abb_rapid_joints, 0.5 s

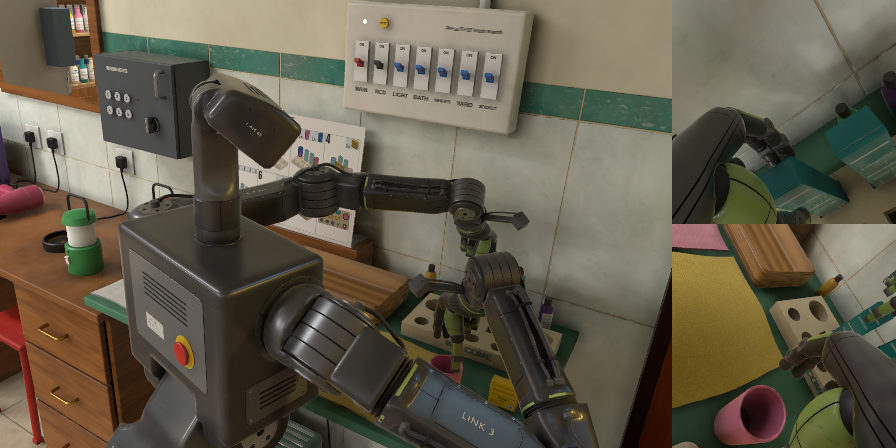R joints 41 61 -24 136 82 -83 10, 356 -189 983, 0 0 -100, 64 77 0, 82, tips 15 -2 124, 23 95 125, 6 95 125, -10 40 66, -21 39 59. L joints 95 -7 -89 52 58 -83 75, 624 -71 993, -1 0 -100, -97 -25 1, 43, tips 15 -17 125, 24 -76 125, 6 -76 125, -10 -41 64, -22 -40 56. Torso joints 387. Base. Camera -384 -651 1559, 65 66 -39, 72 -69 4
T_ROB_R: MoveAbsJ [41.0,60.8,-24.0,136.0,81.8,-83.2,10.0], vmax, fine, tool0;
T_ROB_R: g_MoveTo 82.3;
T_ROB_R: Set_thumb [15.2,-2.1,124.1];
T_ROB_R: Set_index [23.3,95.0,125.5];
T_ROB_R: Set_middle [5.9,95.2,125.0];
T_ROB_R: Set_ring [-9.7,40.2,65.8];
T_ROB_R: Set_little [-21.0,39.0,59.4];
T_ROB_L: MoveAbsJ [94.9,-6.9,-89.0,52.2,58.2,-82.9,75.2], vmax, fine, tool0;
T_ROB_L: g_MoveTo 43.3;
T_ROB_L: Set_thumb [14.9,-17.4,124.6];
T_ROB_L: Set_index [24.1,-75.7,125.2];
T_ROB_L: Set_middle [6.2,-75.8,125.2];
T_ROB_L: Set_ring [-9.6,-40.8,63.5];
T_ROB_L: Set_little [-21.9,-40.1,56.3];
Set_torso [386.9];
Set_base [0.0,0.0,0.0];

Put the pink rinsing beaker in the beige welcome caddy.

T_ROB_R: MoveAbsJ [41.1,60.7,-24.1,136.0,81.8,-83.2,10.1], vmax, fine, tool0;
T_ROB_R: g_MoveTo 82.4;
T_ROB_R: Set_thumb [15.3,-2.6,124.7];
T_ROB_R: Set_index [23.2,95.2,125.5];
T_ROB_R: Set_middle [5.8,95.4,125.0];
T_ROB_R: Set_ring [-9.7,40.3,65.5];
T_ROB_R: Set_little [-21.0,38.9,60.0];
T_ROB_L: MoveAbsJ [98.9,-3.1,-85.7,57.7,60.0,-88.1,74.3], vmax, fine, tool0;
T_ROB_L: g_MoveTo 81.4;
T_ROB_L: Set_thumb [14.9,1.7,124.6];
T_ROB_L: Set_index [24.1,-95.9,125.2];
T_ROB_L: Set_middle [6.2,-96.0,125.2];
T_ROB_L: Set_ring [-9.6,-40.3,65.6];
T_ROB_L: Set_little [-21.5,-39.6,58.0];
Set_base [0.1,0.0,0.0];
